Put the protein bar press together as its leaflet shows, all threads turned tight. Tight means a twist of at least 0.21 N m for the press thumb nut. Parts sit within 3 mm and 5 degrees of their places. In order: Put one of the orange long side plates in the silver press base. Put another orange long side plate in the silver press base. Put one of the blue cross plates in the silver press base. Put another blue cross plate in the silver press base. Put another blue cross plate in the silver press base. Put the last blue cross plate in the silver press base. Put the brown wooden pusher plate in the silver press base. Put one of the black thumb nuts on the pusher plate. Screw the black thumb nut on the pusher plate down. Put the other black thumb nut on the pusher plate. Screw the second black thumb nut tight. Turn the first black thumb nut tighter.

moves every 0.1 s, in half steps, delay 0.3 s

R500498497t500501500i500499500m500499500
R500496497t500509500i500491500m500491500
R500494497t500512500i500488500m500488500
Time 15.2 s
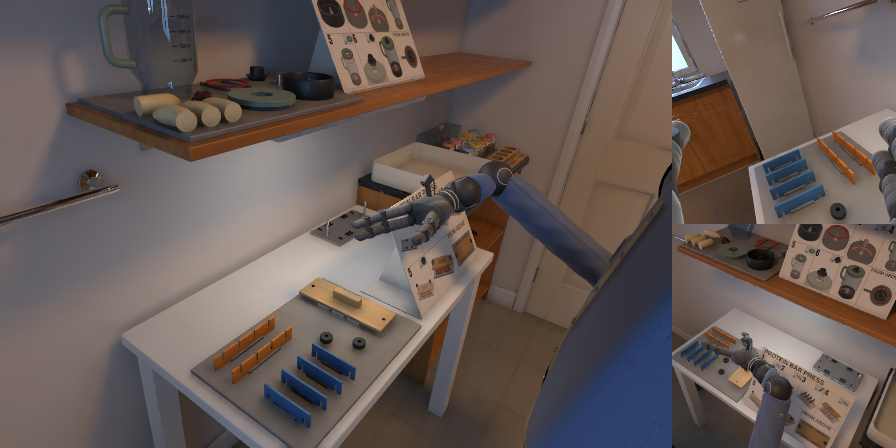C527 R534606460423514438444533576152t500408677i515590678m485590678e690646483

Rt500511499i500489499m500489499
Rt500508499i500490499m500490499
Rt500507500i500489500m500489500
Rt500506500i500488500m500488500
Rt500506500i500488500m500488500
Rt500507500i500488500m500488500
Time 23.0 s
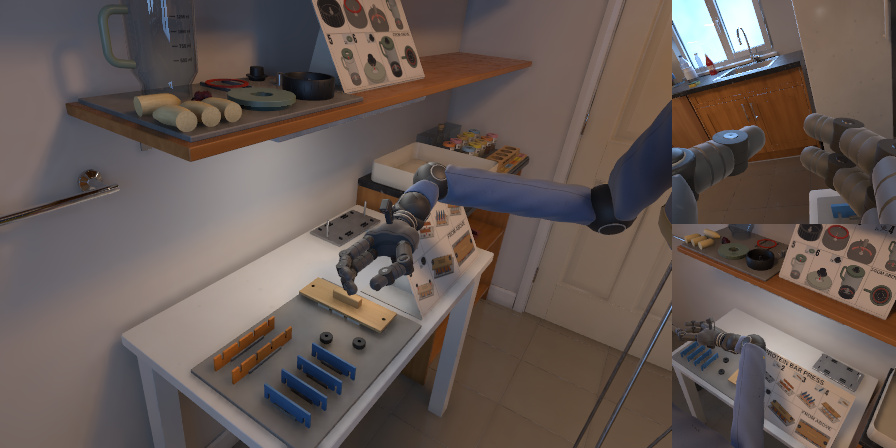C527 R518606413454514412418531548031t500472677i515526678m485526678e666595485

R438518496520516519500e483508494
R427520497524520519500e479510491
R417524499528522521500e474510490
R410524502531524522500e470510487
R403526506535526522500e467512486
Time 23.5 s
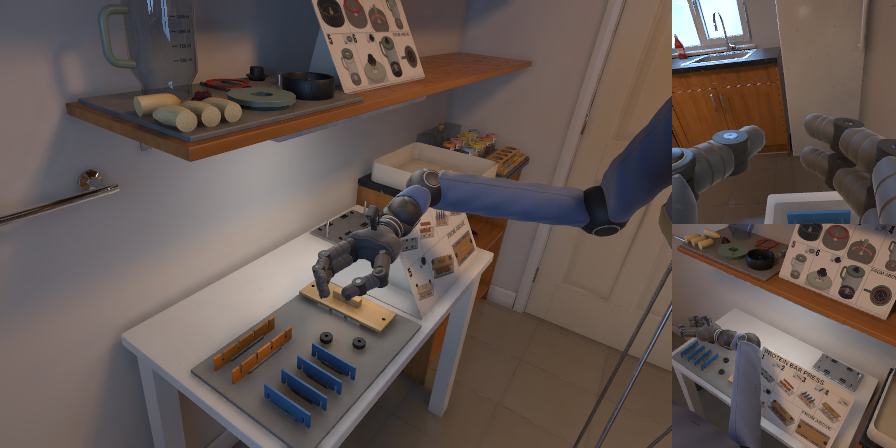C527 R503611413443520420421512560031t500472677i515526678m485526678e661596483

R400524510540530521500e464512486
R400524515542532518500e463512484
R405524519543532515500e460512481
R410524523545532511500e455512482
R416524526548532508500e454512480
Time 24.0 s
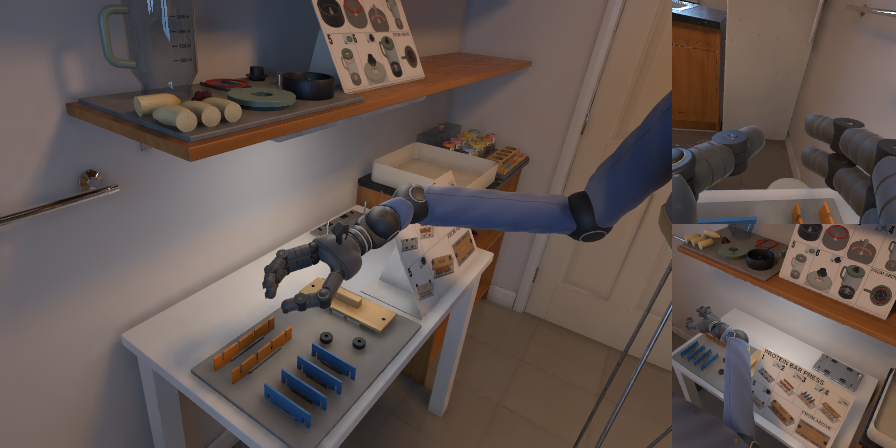C527 R479618416425528440434481573031t500472677i515526678m485526678e653598481

R427524529548532503500e452512479
R439524530547532499500e450510480
R451524527546532492500e447508479
R464524525543530487500e445506476
R476524523541528484500e445506476
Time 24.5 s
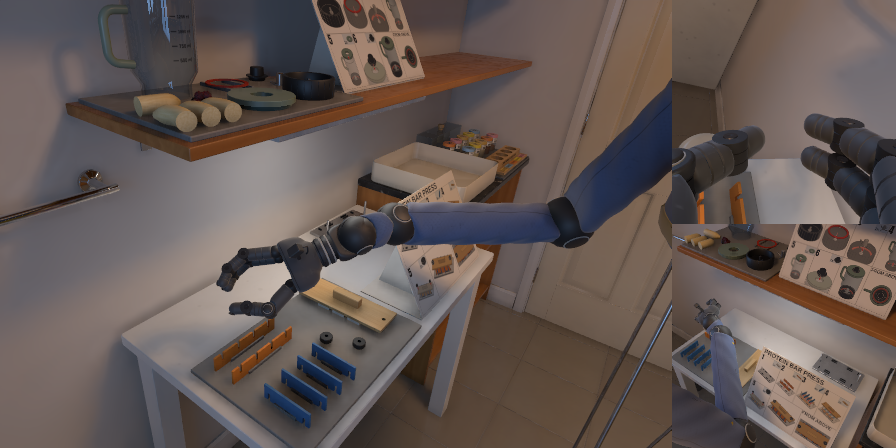C527 R455626425411541479457444571031t500472677i515526678m485526678e637601476

R488522516539524480500
R497512511537520477500
R502502503534516474500e438496484
R510500497529514474500e439494486
R516500491525510475500e442492487
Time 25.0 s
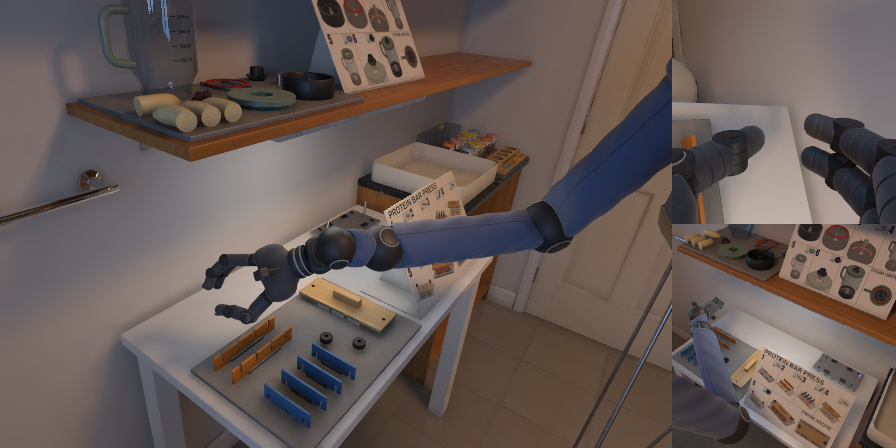C527 R449632432418555514460427556031t500472677i515526678m485526678e623602472

R520502487521508472500e445492487
R524502482517506472500e447492486
R526502481513506474500e450490489
R526502481511504478500e457490489
R523502480509502479500e462492489
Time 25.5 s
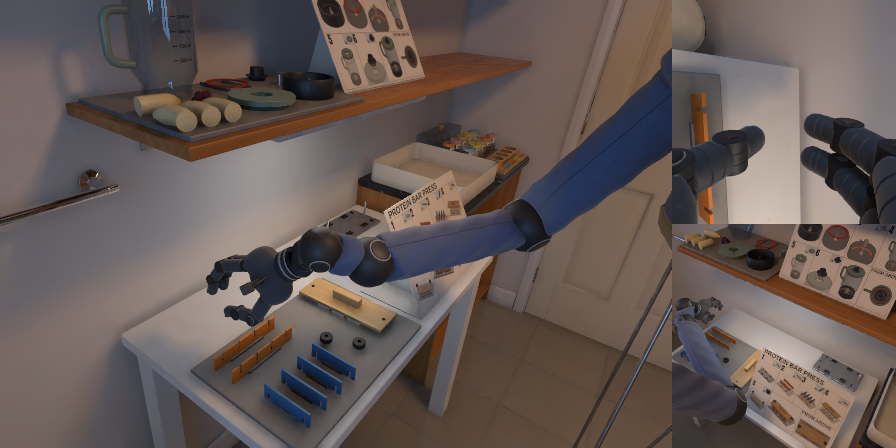C527 R454634431433568531447428545031t500472677i515526678m485526678e610600469

R522504478505500481500e469494490
R517500481503500485500e475496491
R515500485503500489500e482498489
R510498490502500492500
hold
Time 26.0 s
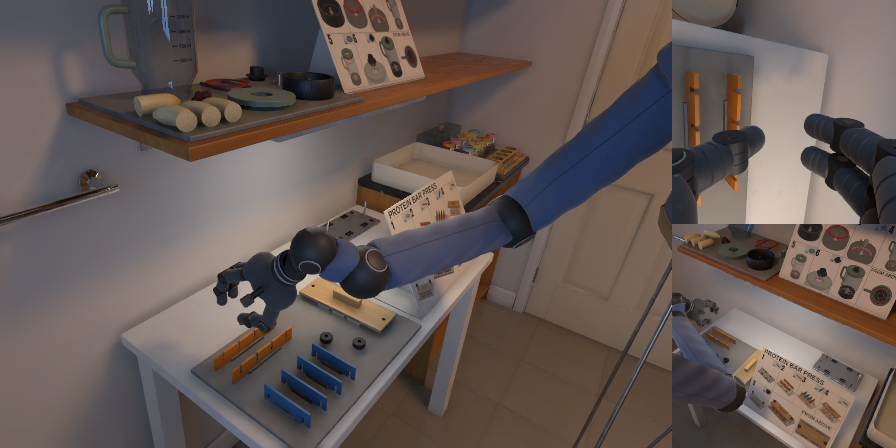C527 R460635427446576536436435541031t500472677i515526678m485526678e601597468

hold
hold
R496508500492502491500
R489520504485504481500
R488534507478506473500
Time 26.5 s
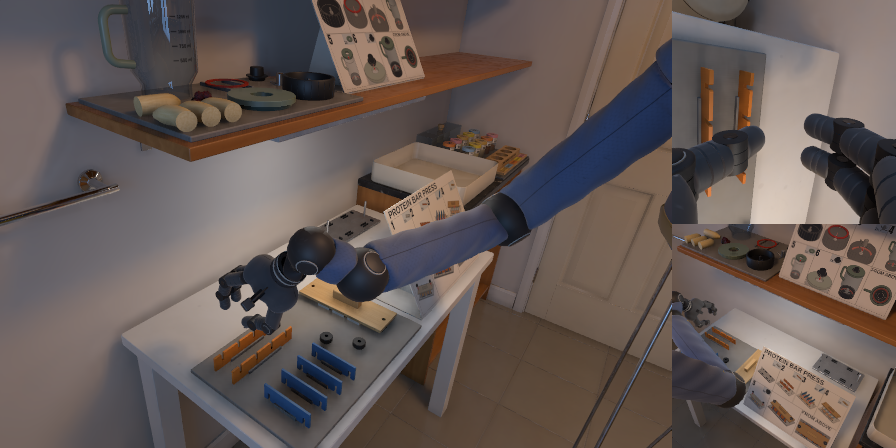C527 R461635426448578537434437540031t500472677i515526678m485526678e599597468

R485540513475506468500
R484546516472508466500
R478552519471510461500
R479554519470510459500
R482542512476506465500
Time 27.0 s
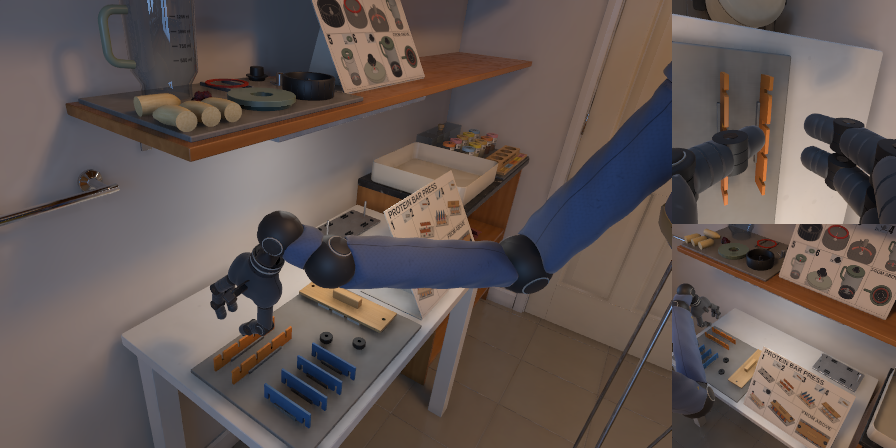C527 R457645428471593521424464554031t500472677i515526678m485526678e599610433

R490526506485504477500
R497508502494504490500
R502498499499502498500
hold
hold
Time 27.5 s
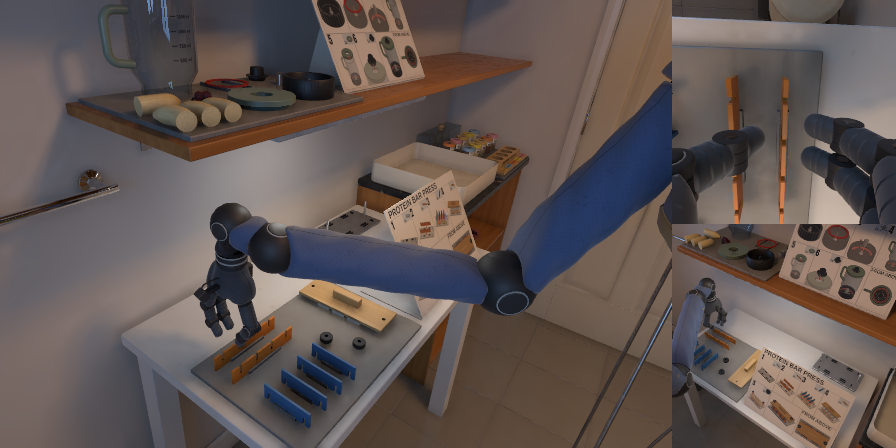C527 R454655431496600503422495562031t500472677i515526678m485526678e583605419

R496508497500496500500t500504500i500496500m500496500
R494518497498492501500t500505500
R495526496499492503500t500505500i500496500m500496500
R498528497t500505500i500496500m500496500
R501530497t500505500i500496500m500496500
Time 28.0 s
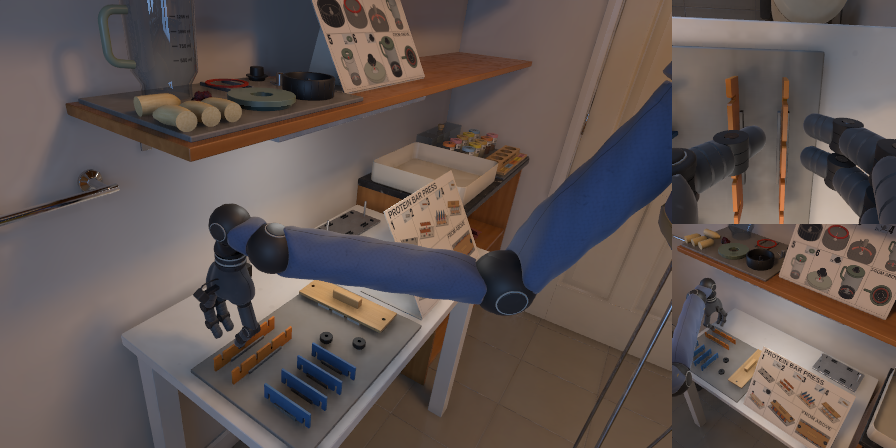C527 R453657431496600502420496560026t500475677i515523678m485523678e583605417

R502528499t500505500i500496500m500496500
R502522499t500505500i500496500m500496500
R502514499t500505500i500496500m500496500
Rt500505500i500496500m500496500
Rt500505500i500496500m500496500
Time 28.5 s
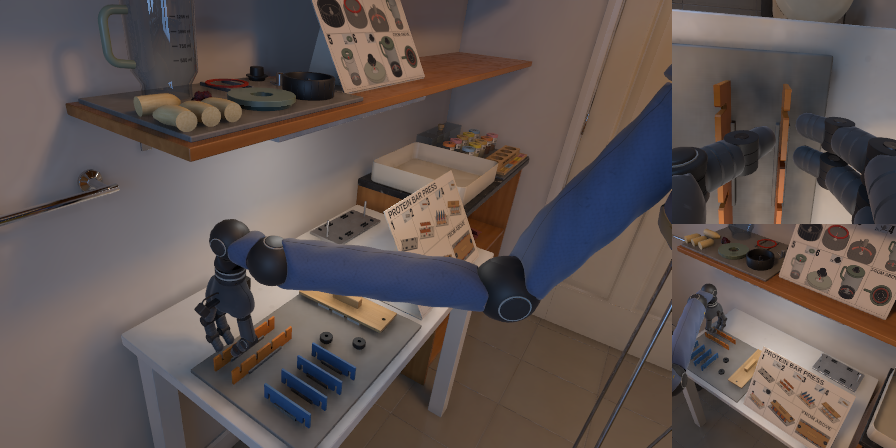C527 R453665431495600502419495558013t500483677i515518678m485518678e584606414

R501496497t500505500i500496500m500496500
Rt500505500i500496500m500496500
Rt500501500i500499500m500500501
R501494497t500504498i500497499m500497499
R501480497t500508495i500494497m500494497
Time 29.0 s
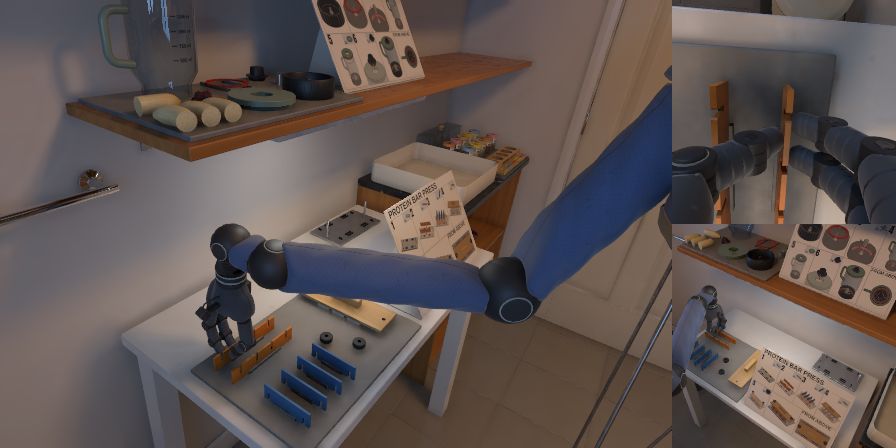C527 R453666431495600502419494559002t500489677i515513678m485513678e584606414

R502462499t500512494i500491496m500491496
R502448499t500511495
R502446499
R501464497
Rm500491496
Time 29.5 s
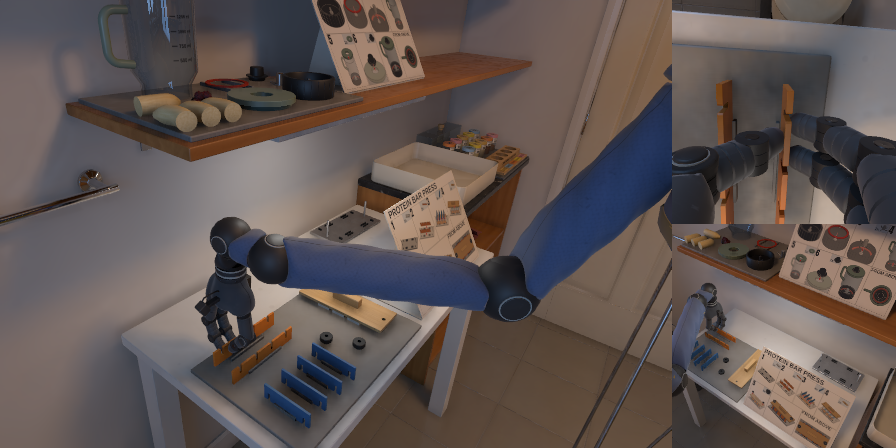C527 R453660431494600502419494559000t500490676i515512678m485513678e584606416

hold
hold
R501480506503500501500
R499464519505500504500
R497458548510500513500
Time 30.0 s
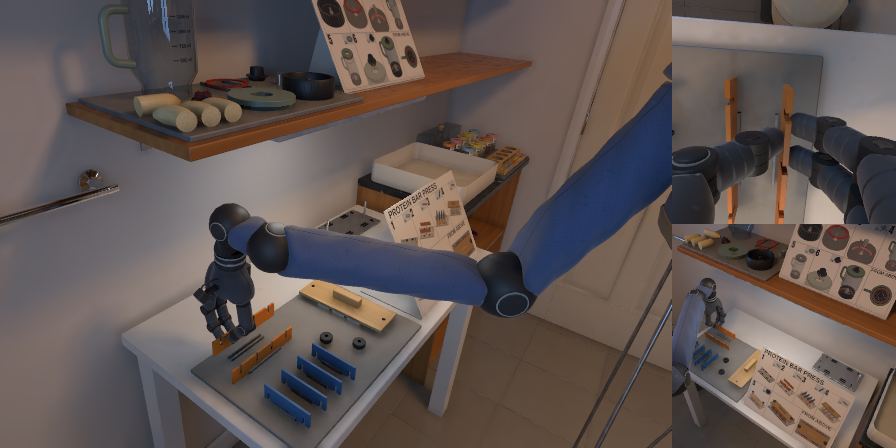C527 R453655431495600502419494558000t500490676i515512678m485512678e583606417

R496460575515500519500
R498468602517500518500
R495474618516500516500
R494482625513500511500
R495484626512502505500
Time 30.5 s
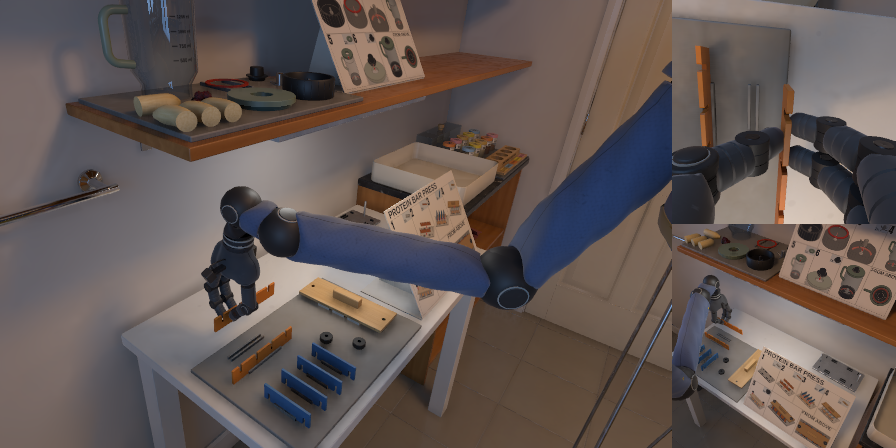C527 R452647447484598512420480557000t500490676i515512678m485512678e588606427

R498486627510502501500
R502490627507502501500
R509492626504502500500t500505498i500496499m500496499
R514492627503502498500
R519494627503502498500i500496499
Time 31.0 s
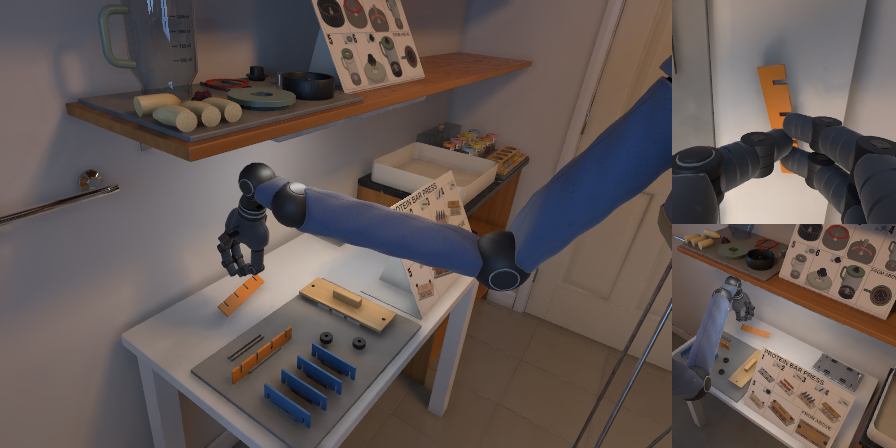C527 R451644481480596520422472556000t500496674i515508676m485508676e588604438

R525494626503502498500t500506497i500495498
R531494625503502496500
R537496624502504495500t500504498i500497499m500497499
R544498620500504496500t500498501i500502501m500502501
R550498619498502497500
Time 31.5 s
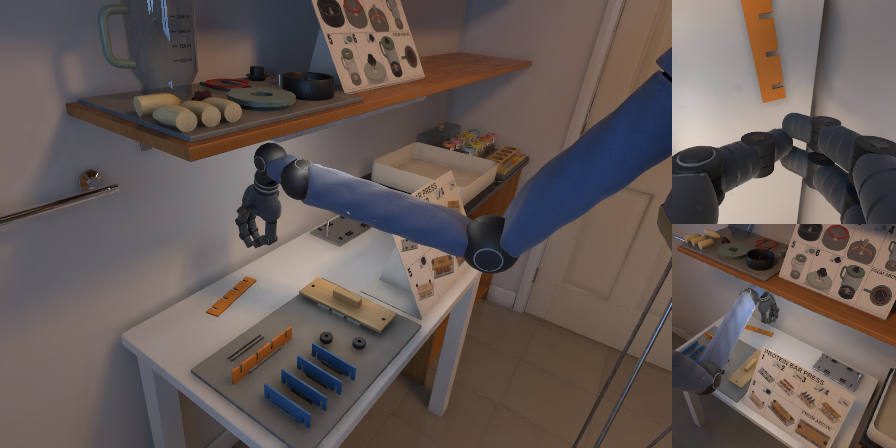C527 R456643511482596522422473557000t500496674i515508676m485508676e585600445

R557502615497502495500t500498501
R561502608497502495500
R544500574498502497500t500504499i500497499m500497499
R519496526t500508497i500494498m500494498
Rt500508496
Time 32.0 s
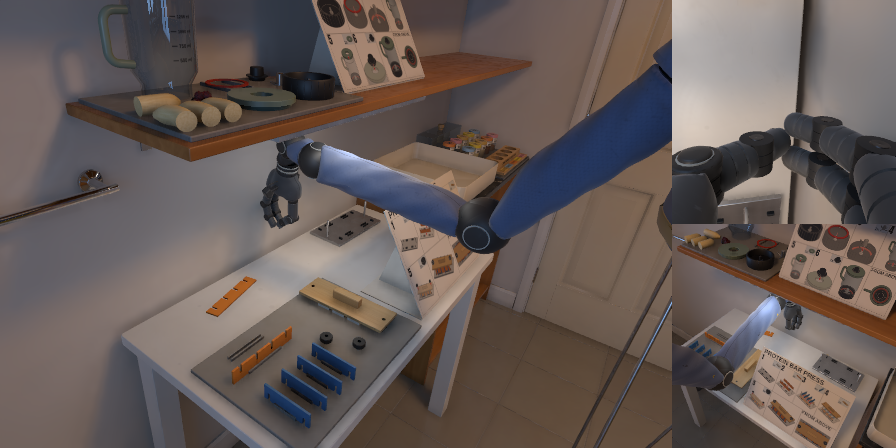C527 R470645546488597519422478559000t500494675i515509677m485509677e584594458

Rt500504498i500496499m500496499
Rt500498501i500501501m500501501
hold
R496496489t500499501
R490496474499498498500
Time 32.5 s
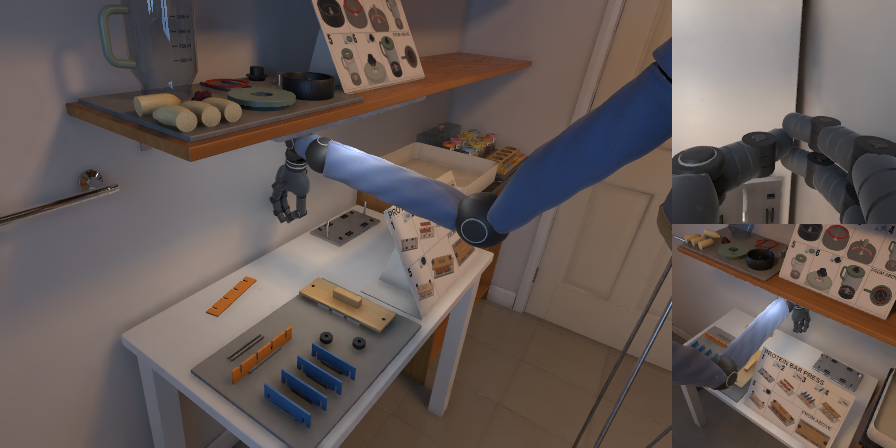C527 R473645549488597519423479560000t500495675i515508677m485508677e584594460

R476496449496496497500t500501500i500499500m500499500
R464496428495494496500t500505497i500496498m500496498
R454496409494490494500t500509496i500492497m500492497
R449496400493488492500t500503499i500497499m500497499
R444496392492486493500t500499500i500500501m500500501
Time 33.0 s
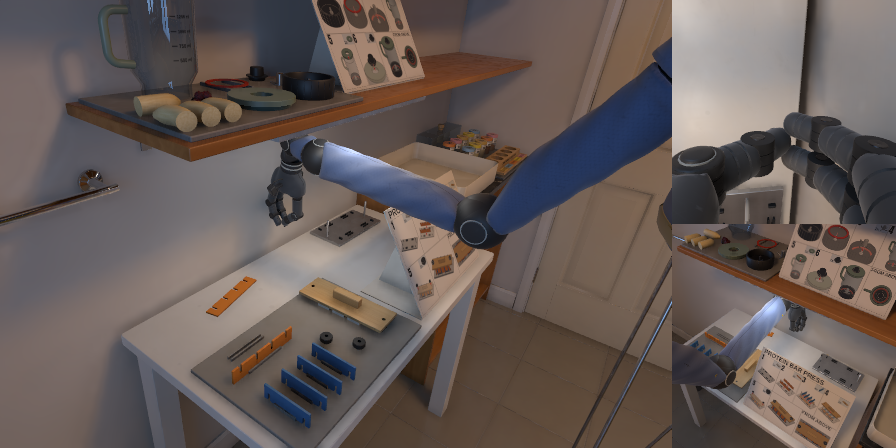C527 R468645540490598517421482558000t500495675i515508678m485508677e582594457

R442496388491486491500t500499500i500501500
R445504389489486492500i500499500m500499500
R446512391489486492500
R449530396489486492500
R452548406490486494500
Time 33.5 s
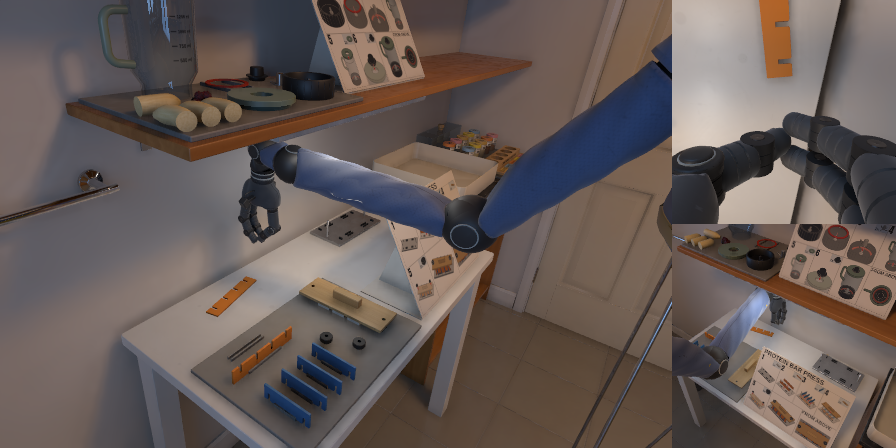C527 R453645513495599509413491549000t500494675i515508678m485508678e572591448

R464564428491488496500t500501500
R480568456495492498500
R494556481497496499500
R499534494498498501500
R502512499
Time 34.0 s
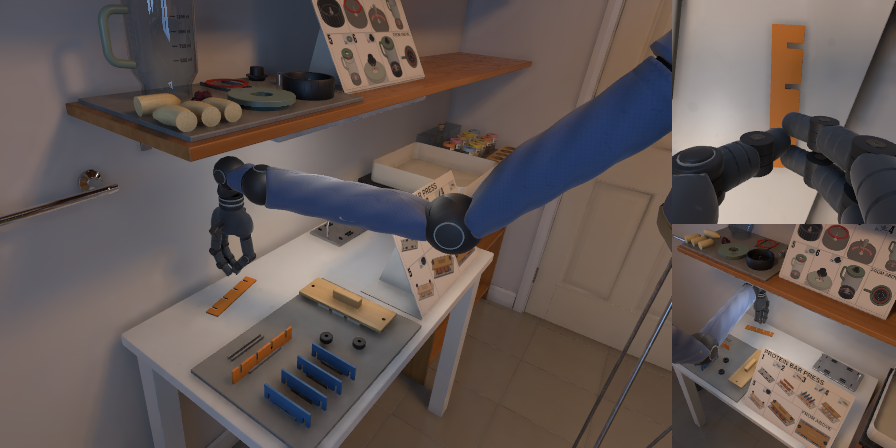C527 R442659492500600501408500540000t500494676i515508678m485508678e562587440

R503504498
hold
hold
hold
hold
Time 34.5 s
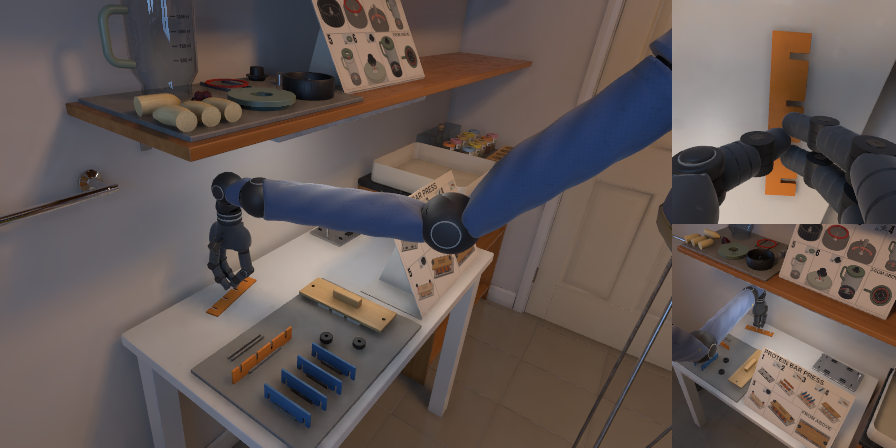C527 R442665492500600500408500539000t500494676i515508678m485508678e561586439

hold
R502494499
hold
hold
R502496499
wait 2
Rt500494503i500506502m500506502
Rt500472509i500529508m500529508
Rt500448510i500558507m500558507
Rt500430501i500565501m500565501
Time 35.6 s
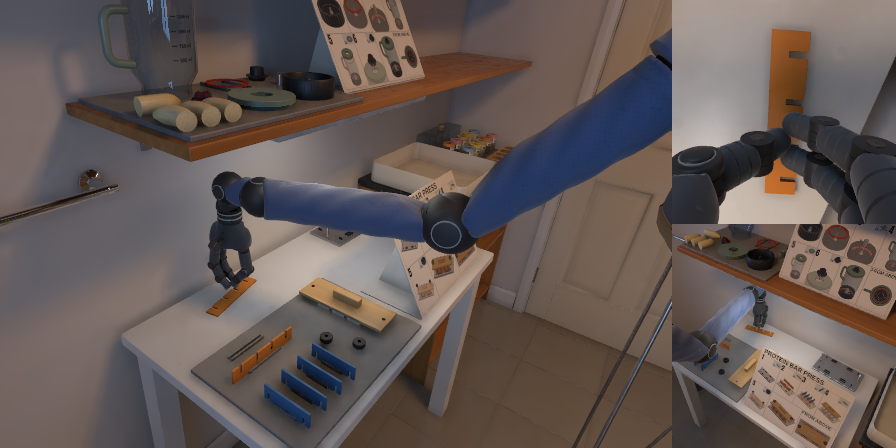C527 R442665492500600500408500539000t500494676i515508678m485508678e561586439

Rt500441493
Rt500467493i500528494m500528494
Rt500483494i500517494m500517494
Rt500492497m500511496
Rt500497498i500505497m500505497
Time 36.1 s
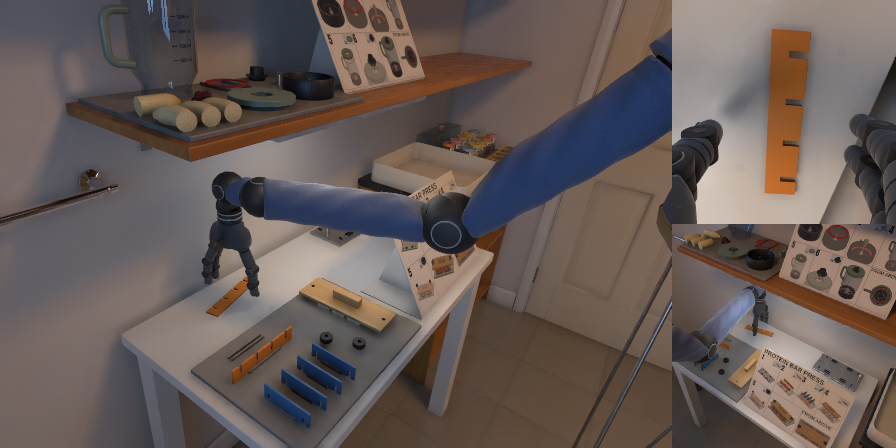C527 R442665492500600500408500539136t500418681i515577683m485577683e561586439

Rt500509499i500493499m500493499
Rt500512499i500489499m500489499
Rt500510499i500489499m500489499
Rt500509499i500489499m500489499
Rt500507500i500488500m500488500
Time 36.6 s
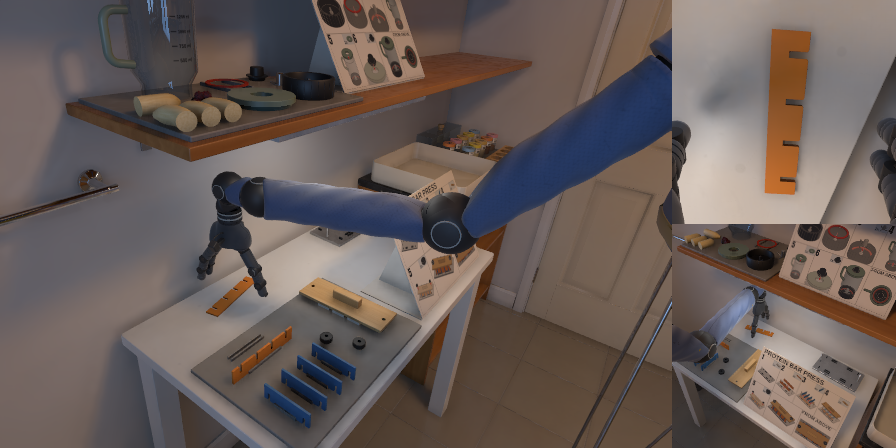C527 R442665492500600500408500539147t500414678i515584679m485584679e561586439

Rt500506500i500487500m500487500
Rt500506500i500487500m500487500
Rt500507500i500487500m500487500
Rt500508500i500487500m500487500
Rt500509500i500487500m500487500
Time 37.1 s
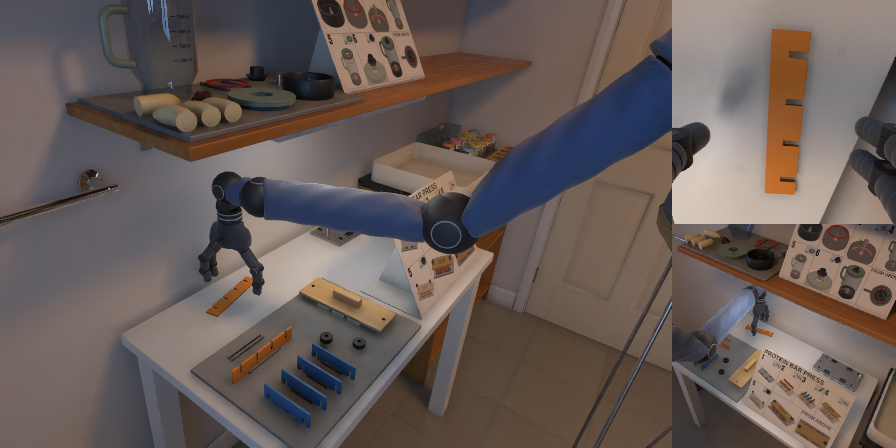C527 R442665492500600500408500539116t500427677i515565678m485565678e561586439

Rt500509500i500487495m500488495
Rt500510500i500488489m500488489
Rt500510500i500488484m500488484
Rt500510500i500496493m500495493
Rt500511495i500497493m500496493
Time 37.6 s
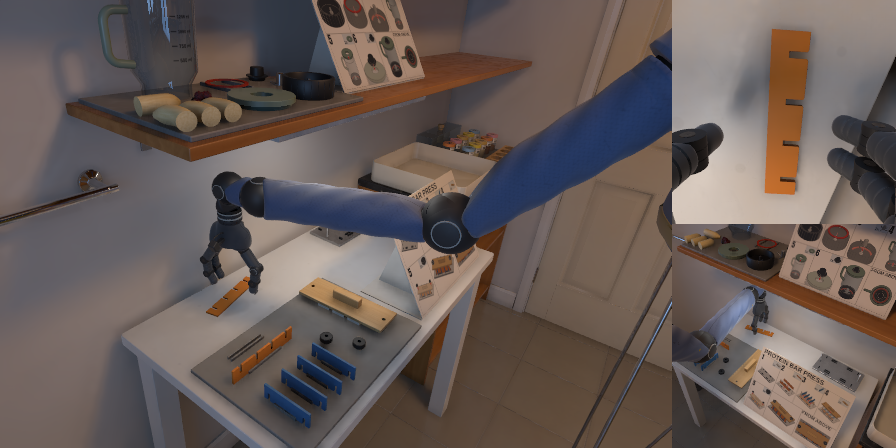C527 R442665492500600500408500539083t500440677i515544675m485545675e561586439

Rt500512489
Rt500512485
Rt500509491i500499499
Rt500504501i500497499m500498499
Rt500497504i500499500m500501500
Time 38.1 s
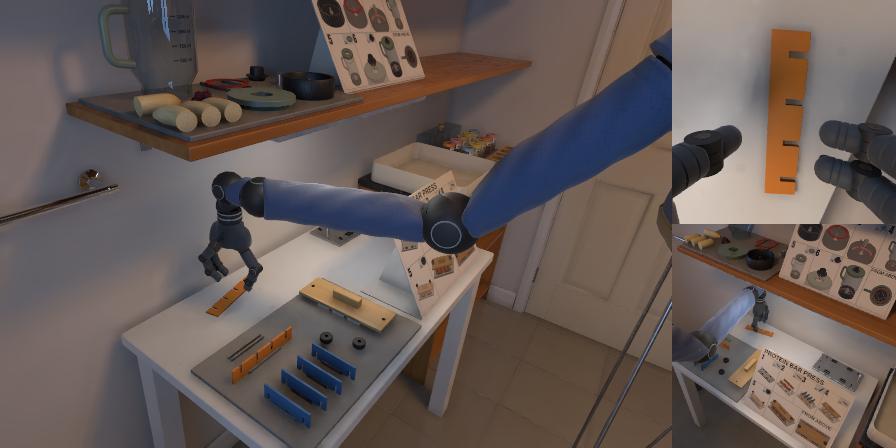C527 R442665492500600500408500539055t500458670i515535661m485534661e561586439

Rt500500497i500501500m500501500
Rt500500495i500501500m500501500
R501508497t500502493
R500524496501500497500
R500532496
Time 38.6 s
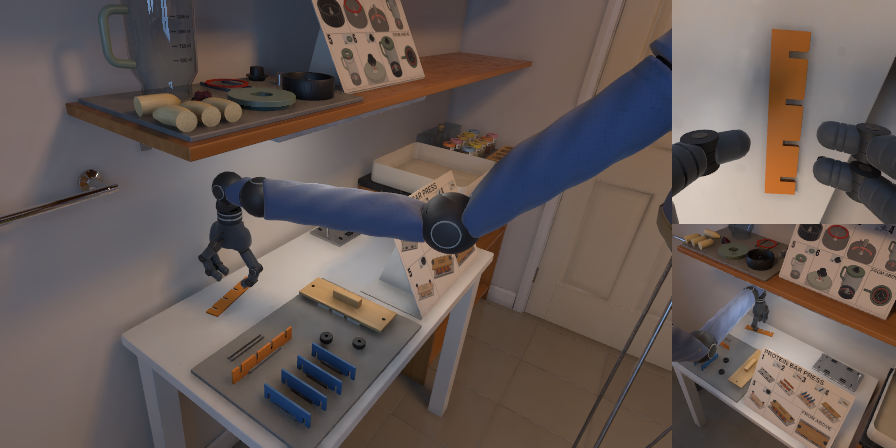C527 R442665492500600500408500539049t500463664i515534660m485534660e561586439

R500530496
R501524497
R501518497
R502514499
R503514498
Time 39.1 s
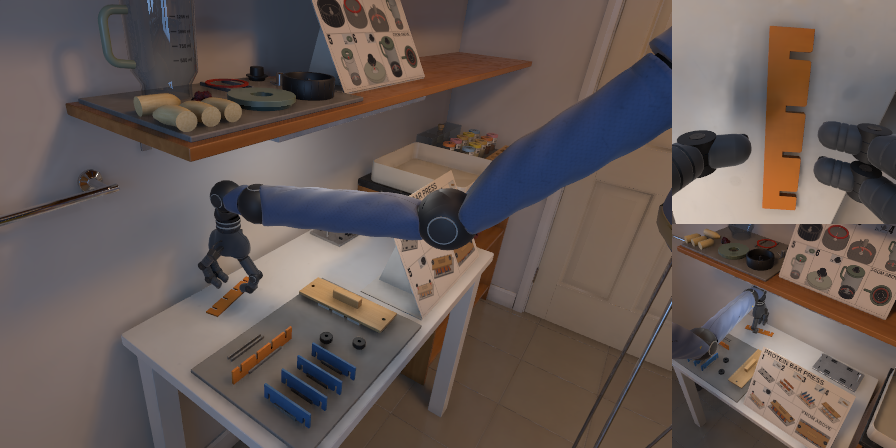C527 R441672492502600500408501539048t500464659i515534660m485535660e558584439

R502508499
R501502497
R501498497
hold
hold
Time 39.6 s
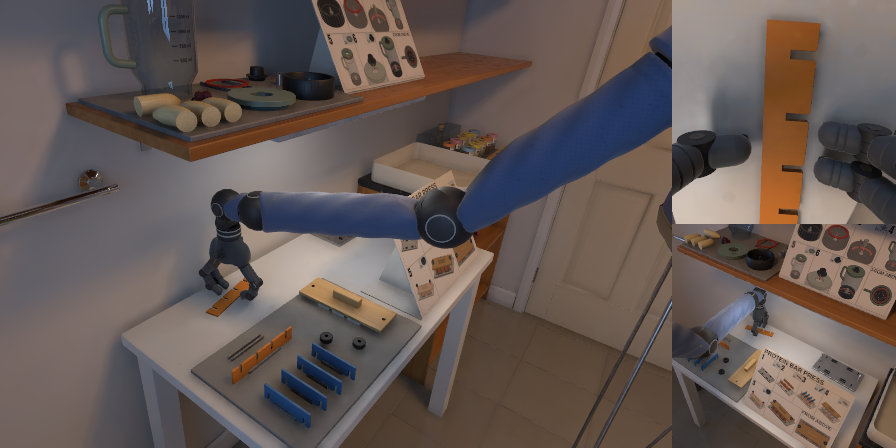C527 R441676492501600500408501539048t500464659i515534660m485535660e558584440

Rt500501500i500499500m500498500
Rt500504500i500495500m500495500
hold
Rt500503500i500495500m500495500
Rt500506500i500495500m500495500
Ri500495500m500495500
Ri500495500m500495500
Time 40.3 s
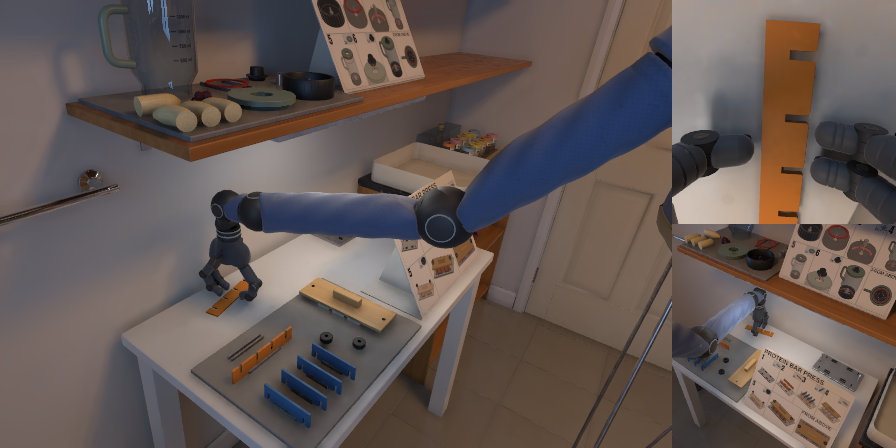C527 R441676492501600500408501539041t500467659i515530660m485530660e558584440

Rt500503500i500495500m500495500
Ri500495500m500495500
Rt500503500i500495500m500495500
Rt500500499i500499499m500499499
Rt500502498i500498498m500498498
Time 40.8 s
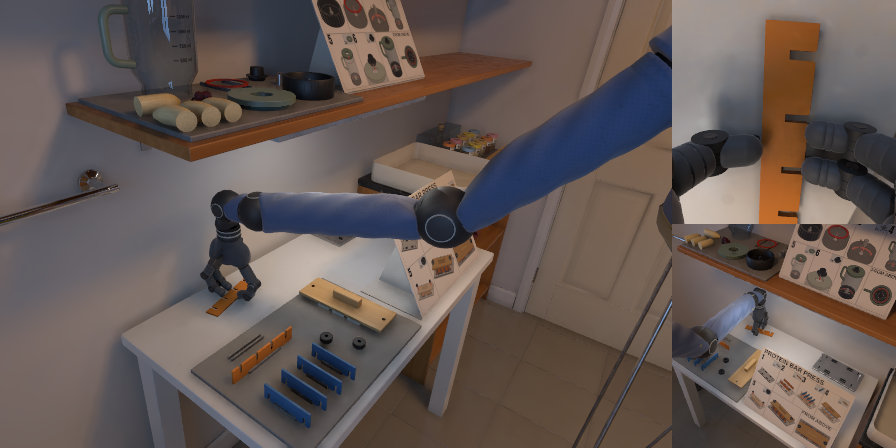C527 R441676492501600500408501539028t500473659i515523661m485523661e558584440

Rt500503497
Rt500505498i500496499m500496499
hold
hold
hold
hold
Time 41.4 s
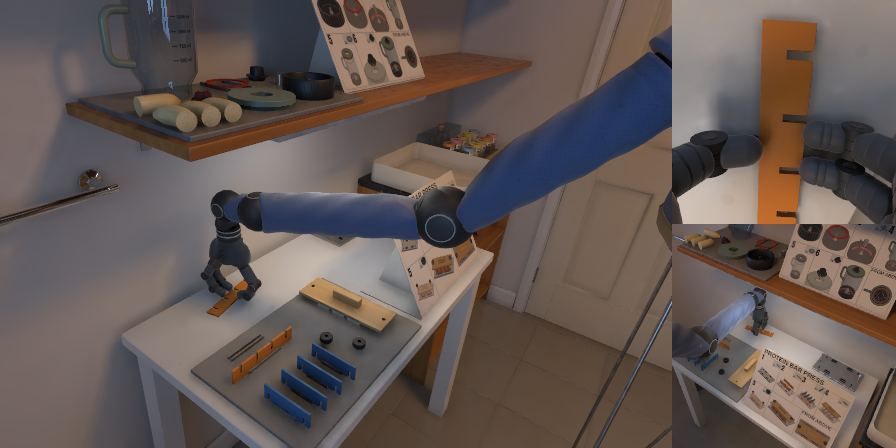C527 R441676492501600500408501539028t500472659i515523661m485523661e558584440

R501492497
R501488497
R502484499
R505482497
R511484491500502500500
R519492485500506500500
R529502479500512500500
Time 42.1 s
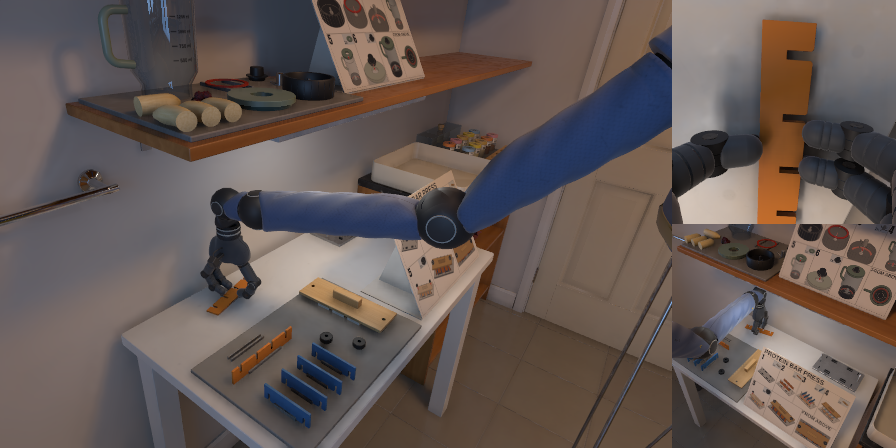C527 R442674492501600500408501539028t500472659i515523661m485523661e559584439

R539510471500514500500
R545518466500516500500
R547522465500518500500
R544524468502518499500
R543528471501516497500
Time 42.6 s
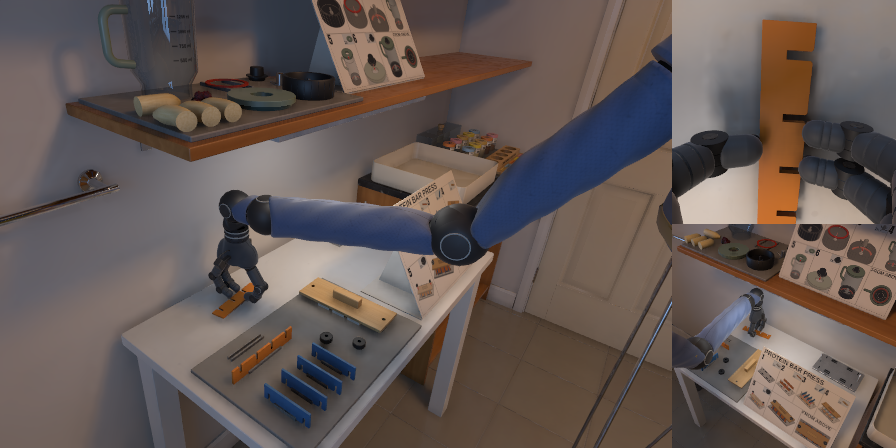C527 R449676486501600500412501548028t500472659i515523661m485523661e568593434

R533536477499510498500
R523542485499506498500
R517546490
R516550491
R514550492
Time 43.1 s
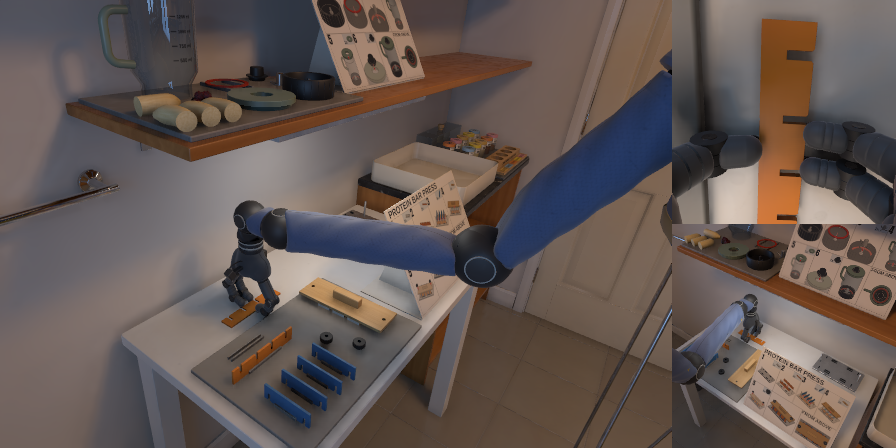C527 R456677480499600500418499558029t500472658i515523659m485524659e575599430

R514552492
hold
R499500498500500500500
hold
hold
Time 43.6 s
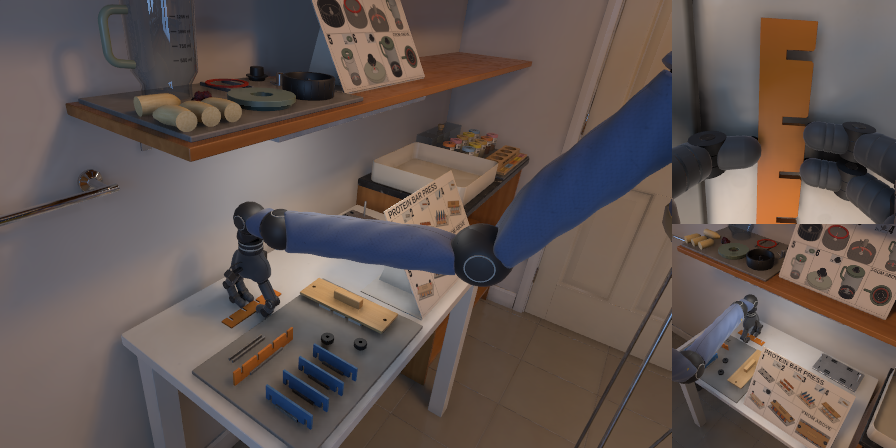C527 R456678480500600500419500558029t500472656i515523658m485523658e574598430

hold
hold
R505504497
hold
R503502498
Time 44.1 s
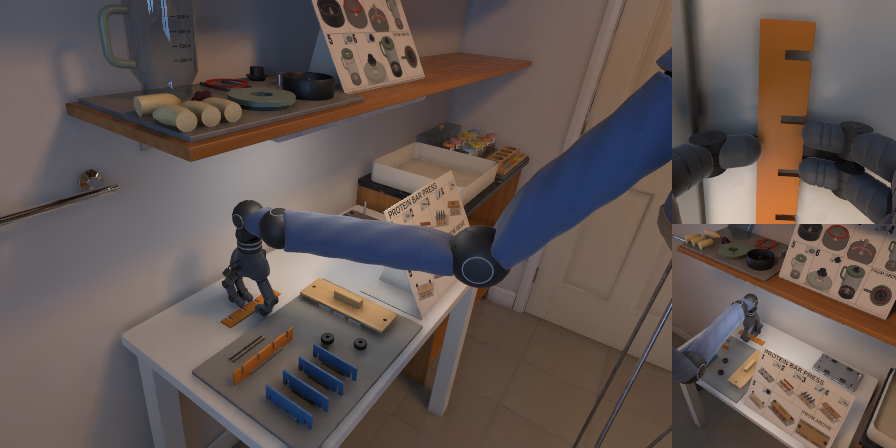C527 R456677480500600500419500558028t500472659i515522660m485522660e575599430

R502500499
R503498501t500504498
Rt500502499i500498499m500498499
R502496499t500500499i500501500m500501500
Rt500498500i500502500m500502500
R502496499t500497500i500504500m500504500
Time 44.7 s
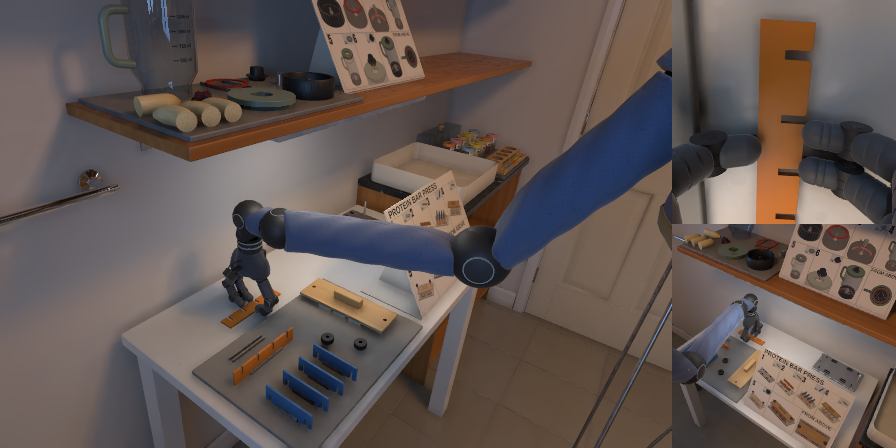C527 R456677480500600500419500558028t500471659i515522660m485522660e575599430

R502494499t500495500i500505500m500505500
Rt500494500i500509500m500509500
R501492497t500497500i500507500m500507500
R502492499
R502486499
R502482499
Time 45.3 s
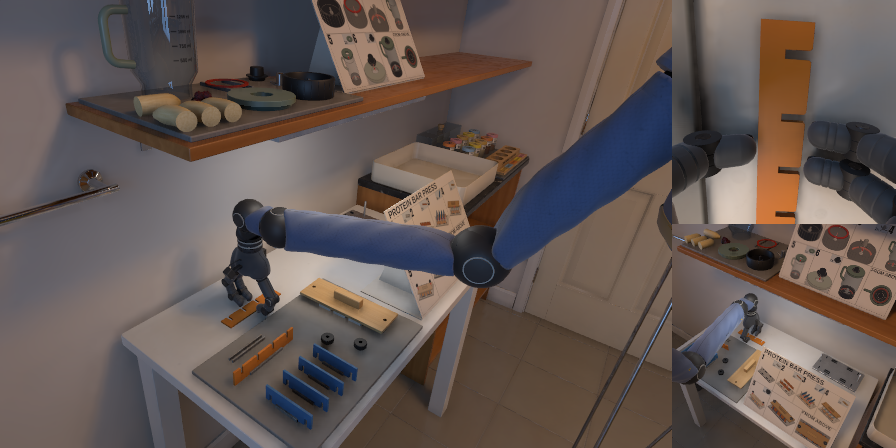C527 R456676480500600500419500558041t500466659i515529660m485529660e575599430

R501482497
hold
hold
hold
hold
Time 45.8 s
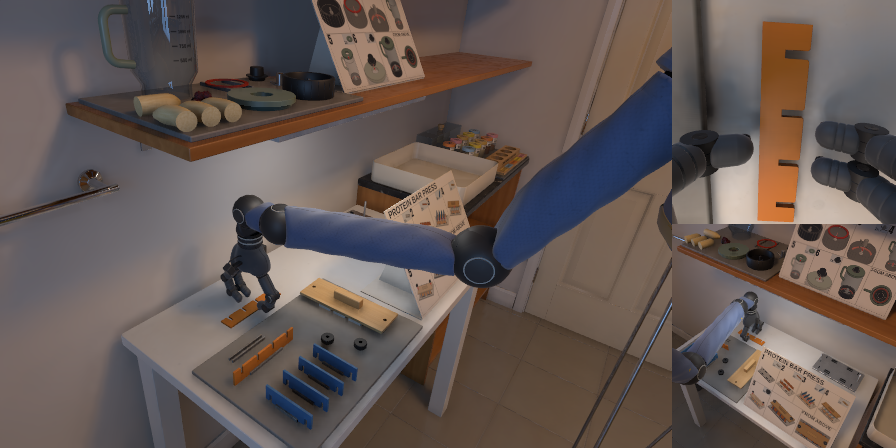C527 R456673481500600500419500558044t500465659i515532660m485532660e575599430

Rt500505502
Rt500504504
Rt500507501
Rt500510498
Rt500510498
Rt500510497
